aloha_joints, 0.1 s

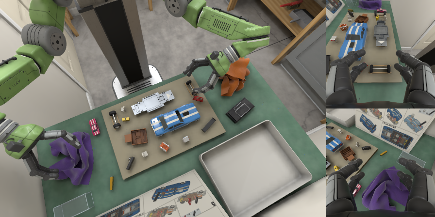R joints 35 -19 72 60 81 -112 66, 559 -319 148, 60 43 -67, 58 -81 0, 83, tips 18 -49 147, 18 50 147, -18 50 147, -18 -50 147. L joints 27 -14 68 42 124 -159 58, 455 188 84, -2 -82 -57, -100 2 1, 69, tips 18 43 147, 18 -43 147, -18 -43 147, -18 43 147. Torso joints 739. Base. Camera 709 -37 643, -33 11 -94, 40 91 -3
[0.478, -0.236, 1.188, 0.725, 2.157, -2.780, 1.014, 0.55, 0.018, 0.043, 0.147, 0.018, -0.043, 0.147, -0.018, -0.043, 0.147, -0.018, 0.043, 0.147, 0.614, -0.326, 1.250, 1.042, 1.413, -1.953, 1.146, 0.66, 0.018, -0.049, 0.147, 0.018, 0.050, 0.147, -0.018, 0.050, 0.147, -0.018, -0.050, 0.147, 0.739, 0.000, 0.000, 0.000]

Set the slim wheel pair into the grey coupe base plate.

[0.482, -0.224, 1.098, 0.784, 2.081, -2.699, 0.926, 0.55, 0.018, 0.043, 0.147, 0.018, -0.042, 0.147, -0.018, -0.042, 0.147, -0.018, 0.042, 0.147, 0.614, -0.325, 1.252, 1.041, 1.414, -1.954, 1.149, 0.66, 0.018, -0.050, 0.147, 0.018, 0.050, 0.147, -0.018, 0.050, 0.147, -0.018, -0.050, 0.147, 0.738, 0.000, 0.000, 0.000]
